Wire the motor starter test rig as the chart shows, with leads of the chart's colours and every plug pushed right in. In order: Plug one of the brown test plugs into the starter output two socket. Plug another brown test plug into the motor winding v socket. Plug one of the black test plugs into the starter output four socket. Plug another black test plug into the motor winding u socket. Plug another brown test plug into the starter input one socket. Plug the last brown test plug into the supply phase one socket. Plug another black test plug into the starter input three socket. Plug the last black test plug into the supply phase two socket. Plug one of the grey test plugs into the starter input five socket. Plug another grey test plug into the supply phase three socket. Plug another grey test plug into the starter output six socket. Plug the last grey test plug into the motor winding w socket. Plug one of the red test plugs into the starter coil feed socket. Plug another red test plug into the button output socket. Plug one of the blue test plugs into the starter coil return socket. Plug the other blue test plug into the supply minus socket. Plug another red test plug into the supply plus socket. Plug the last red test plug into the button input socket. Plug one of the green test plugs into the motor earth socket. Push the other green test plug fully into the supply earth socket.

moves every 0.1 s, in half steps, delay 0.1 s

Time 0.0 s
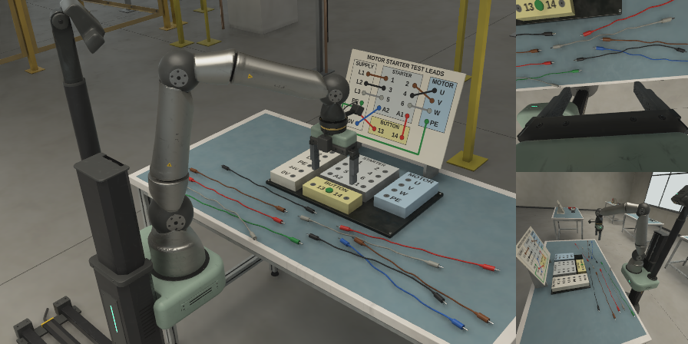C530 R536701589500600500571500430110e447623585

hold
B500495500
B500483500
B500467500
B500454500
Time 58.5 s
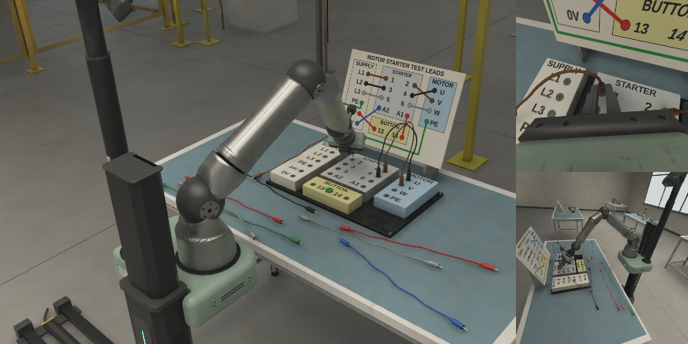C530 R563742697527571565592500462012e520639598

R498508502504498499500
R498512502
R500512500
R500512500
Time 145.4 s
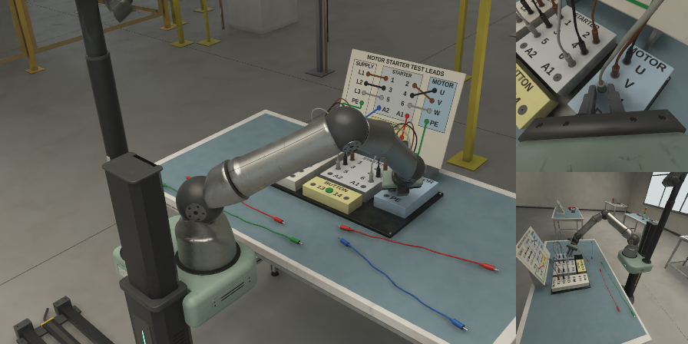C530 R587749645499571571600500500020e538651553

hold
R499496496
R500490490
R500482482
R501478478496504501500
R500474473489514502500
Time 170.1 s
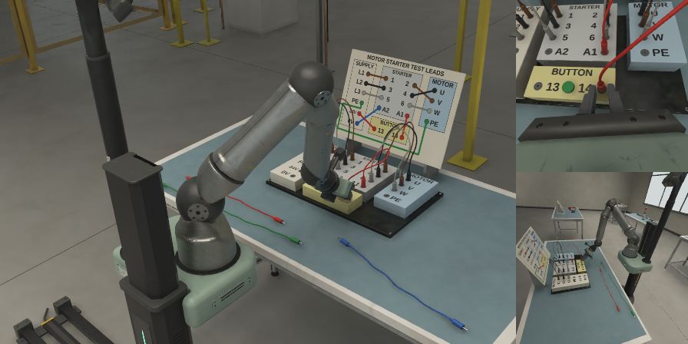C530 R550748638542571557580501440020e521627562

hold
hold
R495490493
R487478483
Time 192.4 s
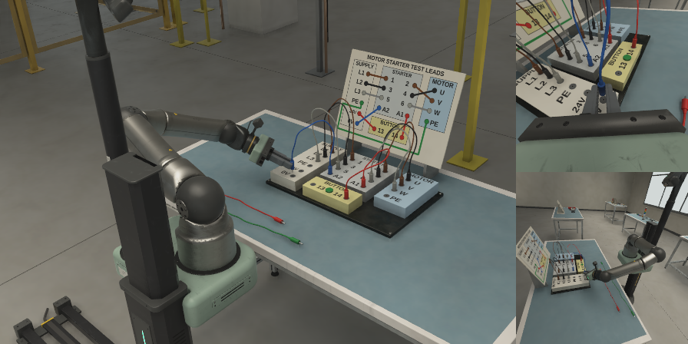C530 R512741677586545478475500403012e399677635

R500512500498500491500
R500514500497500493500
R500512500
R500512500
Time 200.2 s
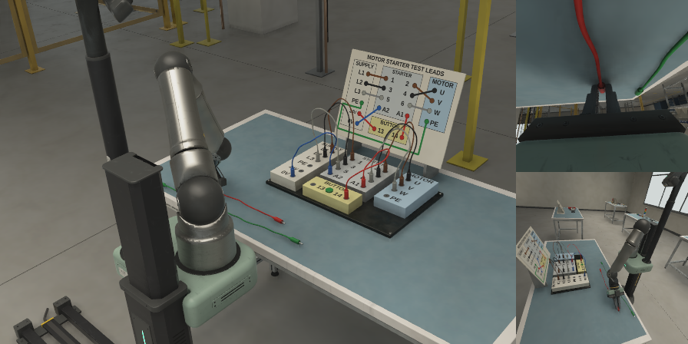C530 R425760701448570549431500427012e436639634

R518420492483496482500e498434442
R534412487478494477500e491434437
R549418480477494473500e488446442
R567432476475494472500e485464454
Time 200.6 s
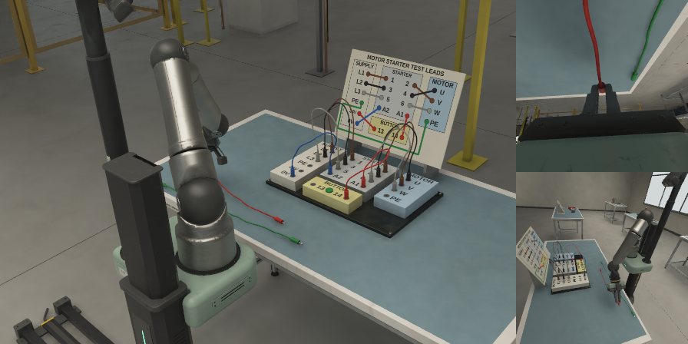C530 R430744699456580540433500425012e435627623

R578446472473494472500e482480470
R586464472474494470500e481494486
R588476472476494470500
R589484476476494470500
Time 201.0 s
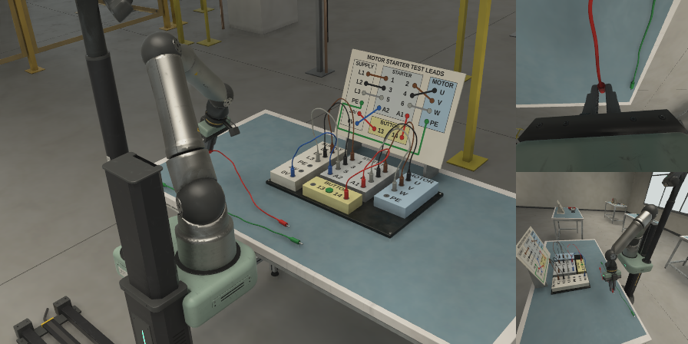C530 R446732693473594522437500423012e432621616

R594488483476494468500
R593492494476494468500
R591494505476494468500
R592494518476494468500
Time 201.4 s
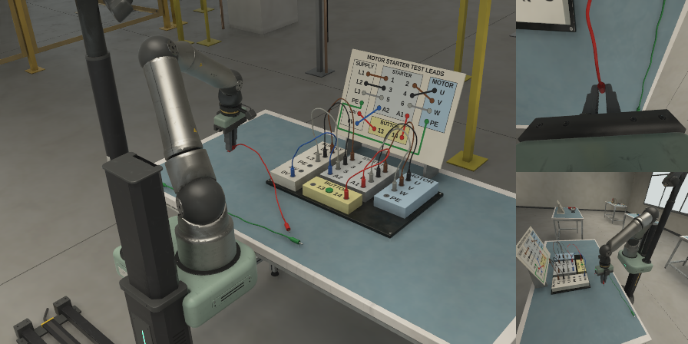C530 R466729690494600505440500420012e430625619

R591496526478494469500
R590496518478496469500e495562552
R589496505478494469500e497558544
R588500492480494469500e498552536
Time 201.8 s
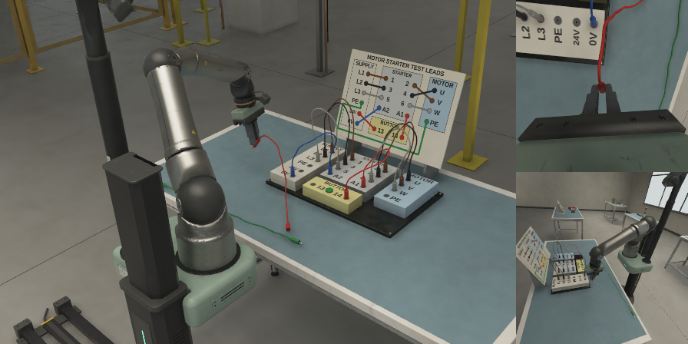C530 R486728694518598487444500417012e429637631

R588506482481494467500
R583512475481494467500
R580520472481494467500
R572530471481496467500
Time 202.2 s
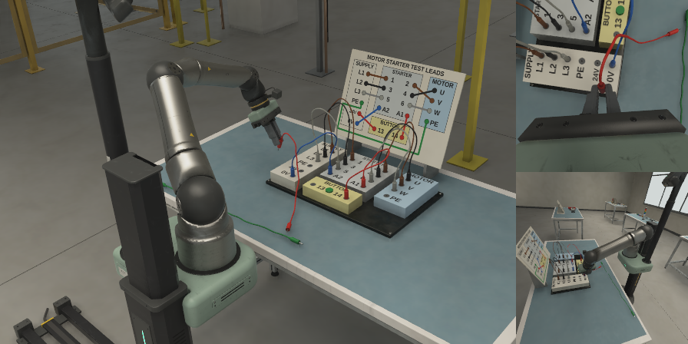C530 R505729690541588474447500415012e428648638

R557538473484496472500
R537542479488496479500
R521540486493498486500
R510530494495498493500
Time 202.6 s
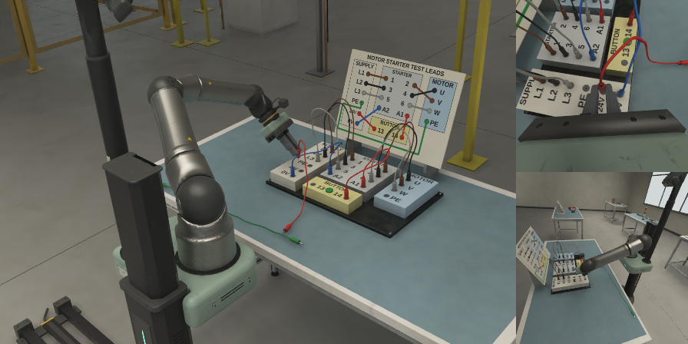C530 R518736685559574466450500414012e426661643

R504520499
R500510500
hold
hold
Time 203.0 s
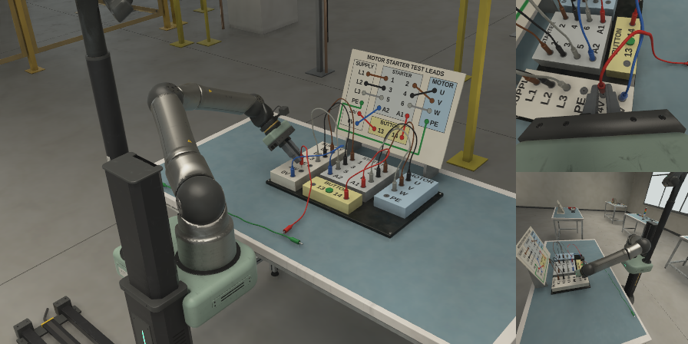C530 R519741684561571465451500413012e425665644

hold
R498506500500500498500
R496510499
R498512502
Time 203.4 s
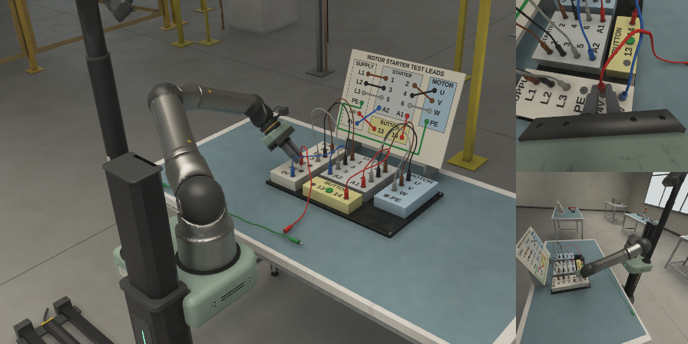C530 R519742684561571465451500413012e425666644

R500512502
R500512500
R500512500
R500514500
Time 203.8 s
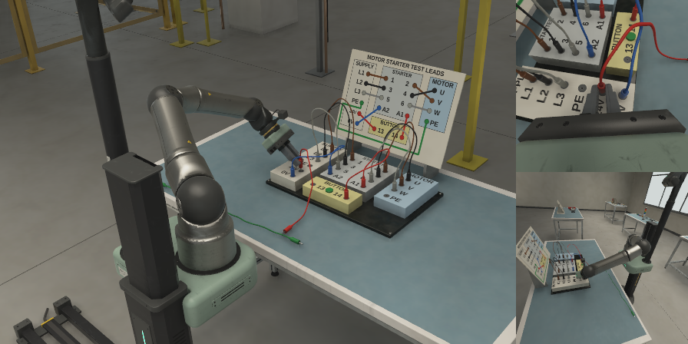C530 R519744684562571465451500413012e425667645

R500518500
R500520500
R500522500
R500524500
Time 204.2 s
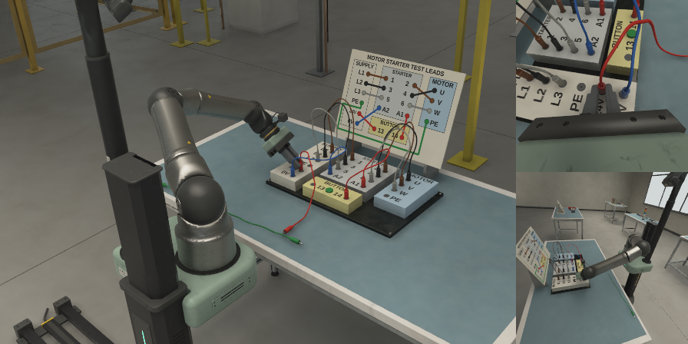C530 R519747684562570465451500413012e425669646

R500520500
hold
hold
R498512500
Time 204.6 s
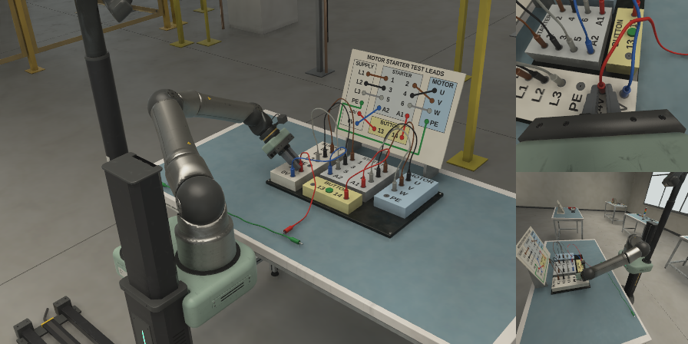C530 R519748684563569465451501413012e424670646

R498504500
hold
hold
R498502500502500502514
